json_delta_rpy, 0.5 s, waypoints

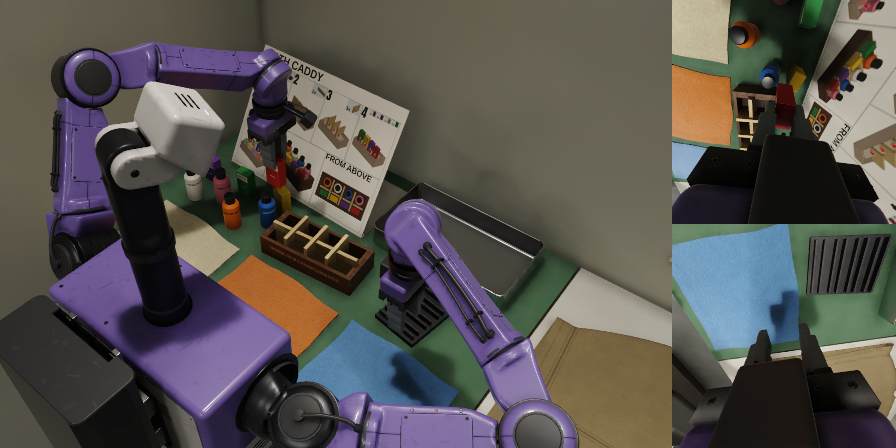R 357 -206 162, 0 0 -100, 100 1 0, 39. L 516 240 175, 0 0 -100, 100 3 0, 23. Base. Camera -251 -552 1062, 55 45 -70, 63 -78 0

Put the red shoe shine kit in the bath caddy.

{"right": {"position": {"x": 0.0, "y": 0.2, "z": 0.1}}, "left": {"position": {"x": -56.7, "y": -201.7, "z": -11.4}, "rotation": {"roll": -0.5, "pitch": 0.0, "yaw": 3.5}, "grip": 0.19}}
